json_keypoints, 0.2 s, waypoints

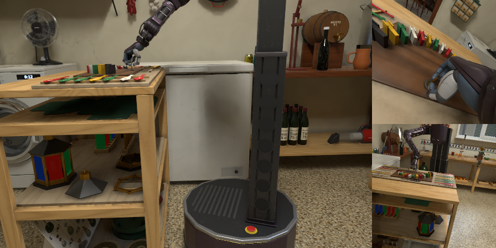R 523 -13 871, -3 17 -98, 99 17 0, 3, tips 14 25 91, 16 45 92, 5 37 63, -8 34 56, -18 33 50. Base. Camera -140 1135 944, 31 -91 -27, -95 -32 -2
{"arm": {"points": [525.8, -34.2, 989.3, 511.1, -15.2, 871.2, 534.1, -11.3, 871.3], "thumb": [14.3, 24.5, 90.6], "index": [15.8, 44.5, 92.0], "middle": [5.5, 36.5, 62.7], "ring": [-8.1, 33.7, 55.5], "little": [-18.1, 32.6, 50.2]}, "base": [0.0, 0.0, 0.000]}

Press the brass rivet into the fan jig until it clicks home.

{"arm": {"points": [525.8, -34.3, 989.2, 512.8, -15.0, 871.1, 532.5, -11.6, 871.2], "thumb": [14.3, 29.5, 90.6], "index": [15.3, 44.7, 92.1], "middle": [5.4, 36.6, 63.0], "ring": [-8.2, 33.0, 55.5], "little": [-17.9, 32.6, 50.2]}, "base": [-0.2, -0.1, 0.000]}
